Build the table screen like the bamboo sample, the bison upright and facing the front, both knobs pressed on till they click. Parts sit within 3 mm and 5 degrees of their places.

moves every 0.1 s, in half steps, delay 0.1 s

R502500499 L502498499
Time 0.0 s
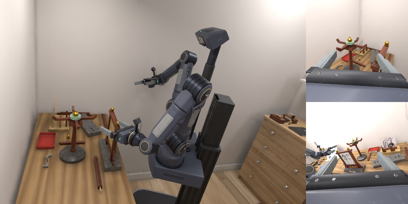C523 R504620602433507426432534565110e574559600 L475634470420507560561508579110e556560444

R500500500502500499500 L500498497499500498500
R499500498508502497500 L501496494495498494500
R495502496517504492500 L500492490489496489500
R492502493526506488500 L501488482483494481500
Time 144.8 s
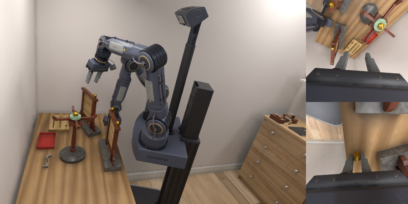C523 R466702562491598519410500457019e484569538 L437603520472595512439492421045e508543457

R485430519492492506500
R478420527489488509500
R471412535487482510500
R464408538489478511500
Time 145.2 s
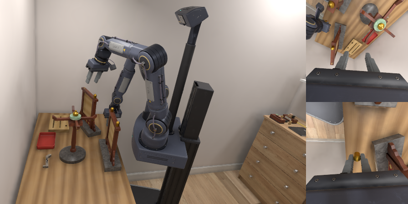C523 R463689566487598513412494452019e490556550 L437603520472595512439492421045e508543457

R462410539491476512500
R458410540494476512500
R455412540497478510500
R452414539502480506500e556476570
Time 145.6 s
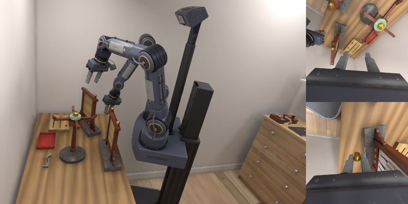C523 R455670574477597503422484439019e503543572 L437603520472595512439492421045e508543457

R448416537506480505500
R445416540508480504500
R442420537508480501500
R438422535510480500500
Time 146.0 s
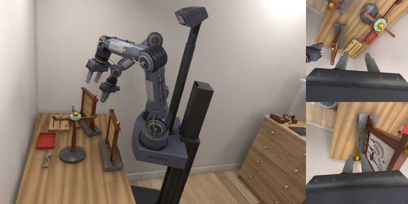C523 R443651583474596502434484427019e514539586 L437603520472595512439492421045e508543457

R433426531512480496500
R429428526512480493500
R425438520511482491500
R420446514510484493500
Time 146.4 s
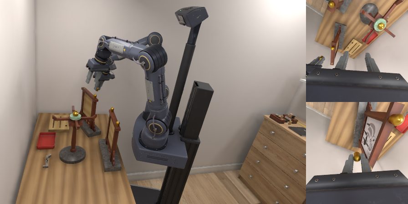C523 R430638588476597506443491418019e511540587 L437603520472595512439492421045e508543457

R427466503508486494500
R436482496506490495500
R454500492505494496500
R472512493
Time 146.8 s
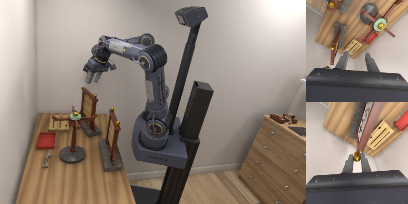C523 R415630590481598510451499413019e499545583 L437603520472595512439492421045e508543457

R489516496500498500500
R498512501
hold
R503502500
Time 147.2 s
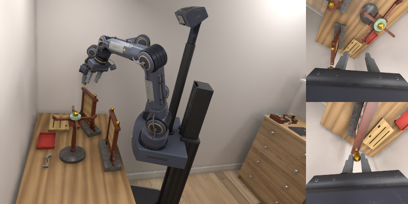C523 R411633589481598510453500412019e495547581 L437603520472595512439492421045e508543457

hold
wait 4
R503502500
R503504500
R503508500499502498500
